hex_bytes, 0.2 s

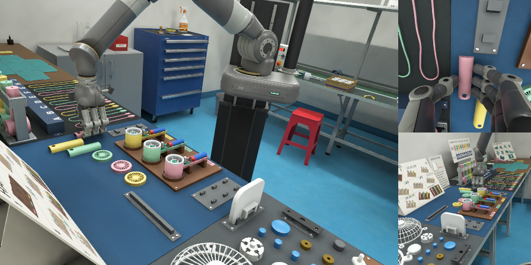R -349 481 960, -1 100 1, 72 1 -69, 27, tips 0 -24 173, 30 26 177, 0 26 177, -30 26 177. Base. Camera 502, 5 42 91, 99 -12 0

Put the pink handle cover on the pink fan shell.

800800800800800800D6B8007A48258007EB80E8007FA8108007EC80F800800800
